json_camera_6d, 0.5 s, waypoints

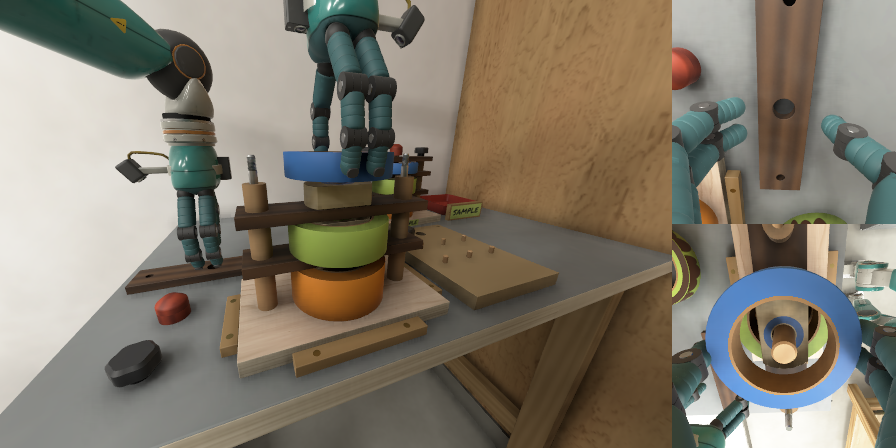R 2 -72 233, 0 95 32, 34 30 -89, 103, tips 0 -62 146, 12 59 147, -12 59 147. L -191 35 344, -1 95 32, -34 -30 89, 58, tips 0 38 146, 12 -37 146, -12 -37 146. Base. Head -25 18. Camera 1007, 0 -95 -32
{"right": {"position": [0.002, -0.072, 0.233], "rotation": [0.939, -0.112, 0.324, 0.343, 0.300, -0.890], "gripper": 0.103, "thumb": [0.000, -0.062, 0.146], "index": [0.012, 0.059, 0.147], "middle": [-0.012, 0.059, 0.147]}, "left": {"position": [-0.191, 0.035, 0.344], "rotation": [-0.941, 0.101, -0.322, -0.337, -0.299, 0.893], "gripper": 0.058, "thumb": [0.000, 0.038, 0.146], "index": [0.012, -0.037, 0.146], "middle": [-0.012, -0.037, 0.146]}, "base": [0.000, 0.000, 0.000], "head": [-0.428, 0.323]}

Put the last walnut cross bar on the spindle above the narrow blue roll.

{"right": {"position": [0.001, -0.062, 0.236], "rotation": [0.939, -0.112, 0.325, 0.343, 0.300, -0.890], "gripper": 0.089, "thumb": [0.000, -0.049, 0.148], "index": [0.012, 0.049, 0.148], "middle": [-0.012, 0.047, 0.148]}, "left": {"position": [-0.191, 0.044, 0.346], "rotation": [-0.941, 0.101, -0.322, -0.337, -0.299, 0.893], "gripper": 0.058, "thumb": [0.000, 0.039, 0.146], "index": [0.012, -0.037, 0.146], "middle": [-0.012, -0.038, 0.146]}, "base": [0.000, 0.000, 0.000], "head": [-0.429, 0.323]}
